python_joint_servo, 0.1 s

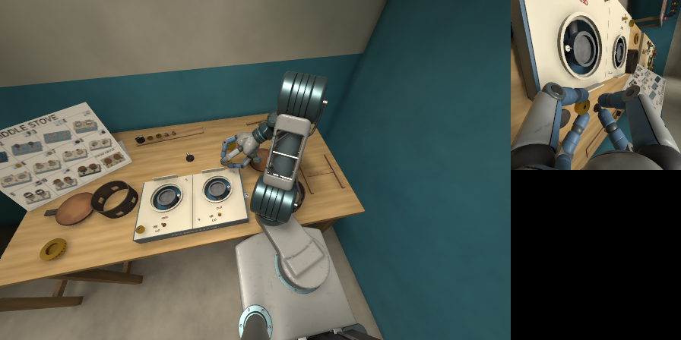R joints -20 51 25 128 -65 42 -38, 486 183 128, -4 81 -58, 68 45 58, 28, tips 0 -29 157, 18 0 153, 0 18 153, -29 0 157. Torso joints 595. Base. Head -11 55. Camera 11 149 706, 56 -11 -82, -18 -98 0
arm.servo_j([-0.357, 0.888, 0.432, 2.232, -1.141, 0.725, -0.668])
arm.gripper.move(0.028)
arm.move_thumb(0.000, -0.029, 0.157)
arm.move_index(0.018, 0.000, 0.153)
arm.move_middle(0.000, 0.018, 0.153)
arm.move_ring(-0.029, 0.000, 0.157)
torso.move(0.595)
base.move(0.000, 0.000, 0.000)
head.move(-0.186, 0.961)

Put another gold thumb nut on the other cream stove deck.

arm.servo_j([-0.355, 0.947, 0.482, 2.267, -1.092, 0.776, -0.812])
arm.gripper.move(0.014)
arm.move_thumb(0.000, -0.023, 0.154)
arm.move_ring(-0.018, 0.000, 0.153)
